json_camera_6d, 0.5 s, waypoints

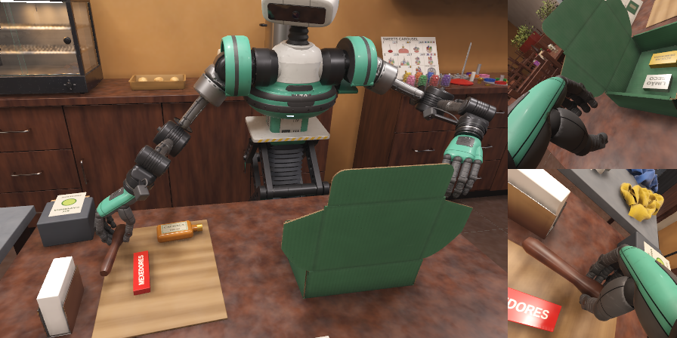R -336 171 829, -1 90 43, -98 7 -17, 21, tips 16 30 124, 21 66 125, 4 65 125, -12 64 122, -27 64 109. L 461 47 810, -16 96 23, 56 -11 82, 42, tips 15 -18 125, 21 -75 125, 4 -75 125, -13 -75 122, -28 -78 109. Base. Camera 1331, 2 -90 -44
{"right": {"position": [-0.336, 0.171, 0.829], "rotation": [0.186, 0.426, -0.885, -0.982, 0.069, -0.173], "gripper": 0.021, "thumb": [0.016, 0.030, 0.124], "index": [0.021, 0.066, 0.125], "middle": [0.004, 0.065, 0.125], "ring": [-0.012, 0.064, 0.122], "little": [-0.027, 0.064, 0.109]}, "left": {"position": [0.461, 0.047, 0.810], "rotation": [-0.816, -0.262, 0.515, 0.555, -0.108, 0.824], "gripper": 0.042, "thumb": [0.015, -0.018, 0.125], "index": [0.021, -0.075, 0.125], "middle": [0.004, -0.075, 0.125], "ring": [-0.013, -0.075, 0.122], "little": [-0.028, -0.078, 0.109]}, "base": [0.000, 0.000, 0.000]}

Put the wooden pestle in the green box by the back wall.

{"right": {"position": [-0.323, 0.151, 0.818], "rotation": [0.221, 0.420, -0.880, -0.975, 0.079, -0.207], "gripper": 0.006, "thumb": [0.016, 0.044, 0.119], "index": [0.021, 0.057, 0.122], "middle": [0.004, 0.060, 0.123], "ring": [-0.012, 0.061, 0.121], "little": [-0.027, 0.063, 0.110]}, "left": {"position": [0.461, 0.047, 0.810], "rotation": [-0.816, -0.262, 0.515, 0.555, -0.108, 0.825], "gripper": 0.042, "thumb": [0.015, -0.018, 0.125], "index": [0.021, -0.075, 0.125], "middle": [0.004, -0.075, 0.125], "ring": [-0.013, -0.075, 0.122], "little": [-0.028, -0.078, 0.109]}, "base": [0.000, 0.000, 0.000]}
